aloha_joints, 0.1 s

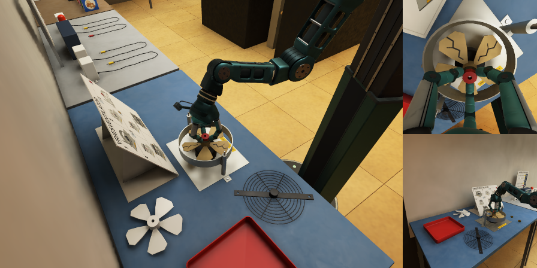R joints -13 18 86 19 -69 151, 525 137 101, 0 0 -100, -75 -66 0, 27, tips 0 -23 153, 19 11 153, -18 11 153. Torso joints 841. Base. Camera 546 717 717, -1 -69 -72, -100 5 -4
[-0.229, 0.320, 1.496, 0.328, -1.201, 2.633, 0.19, 0.000, -0.023, 0.153, 0.019, 0.011, 0.153, -0.018, 0.011, 0.153, 0.841, 0.000, 0.000, 0.000]

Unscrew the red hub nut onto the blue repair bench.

[-0.262, 0.301, 1.522, 0.176, -1.144, 2.870, 0.07, 0.000, -0.020, 0.153, 0.017, 0.009, 0.152, -0.016, 0.009, 0.153, 0.841, 0.000, 0.000, 0.000]
